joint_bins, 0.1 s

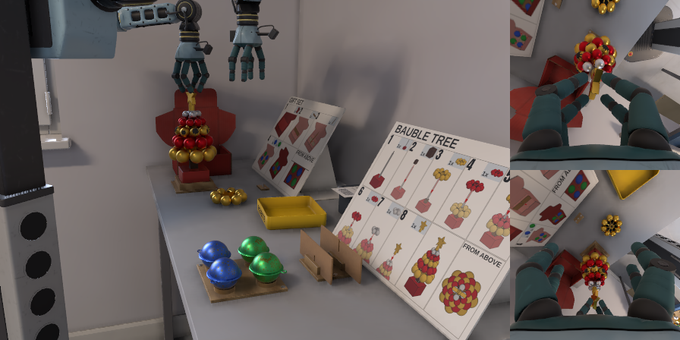R joints 98 51 -96 98 -85 89 41, 497 -233 1112, 0 0 -100, -100 -9 0, 100, tips 19 -58 131, 19 58 131, -19 58 131, -19 -58 131. L joints 80 5 -80 75 -102 96 -122, 483 -40 1072, 0 0 -100, -98 19 0, 17, tips 19 16 131, 19 -17 131, -19 -17 131, -19 17 132. Torso joints 825. Base. Camera -596 -904 1168, 83 49 -25, 51 -86 0

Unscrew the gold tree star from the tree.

128 128 128 128 128 128 128 228 128 128 128 128 128 128 128 128 128 128 128 128 127 128 128 128 127 128 139 21 128 126 128 128 129 128 128 130 128 128 126 127 128 128 128 128
